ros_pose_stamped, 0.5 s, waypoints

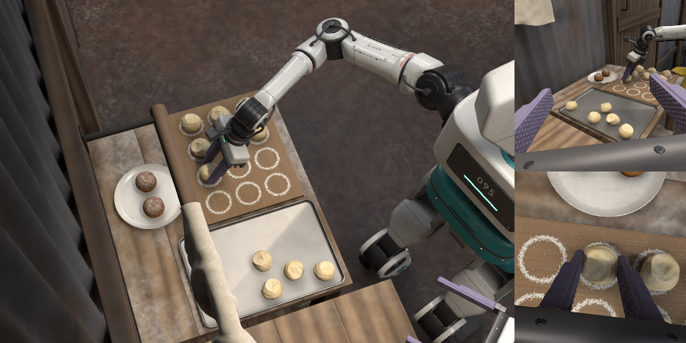R 512 -504 42, 41 -12 -91, -29 -96 0, 44. L 396 124 315, 38 -92 -13, -92 -38 6, 128. Base. Camera 918 190 1639, -28 -35 -89, -81 58 3
right_pose: {position: {x: 0.5118, y: -0.5037, z: 0.0415}, orientation: {x: 0.965, y: -0.144, z: 0.215, w: 0.033}}
right_gripper: {position: 0.0437}
left_pose: {position: {x: 0.3957, y: 0.1241, z: 0.3150}, orientation: {x: 0.635, y: -0.400, z: 0.537, w: 0.384}}
left_gripper: {position: 0.1280}
base: {forward: 0.0000, left: 0.0000, turn_left: 0.000}

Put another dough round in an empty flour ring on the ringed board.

right_pose: {position: {x: 0.5116, y: -0.5045, z: 0.0298}, orientation: {x: 0.965, y: -0.145, z: 0.215, w: 0.033}}
right_gripper: {position: 0.0627}
left_pose: {position: {x: 0.3958, y: 0.1243, z: 0.3149}, orientation: {x: 0.635, y: -0.400, z: 0.537, w: 0.384}}
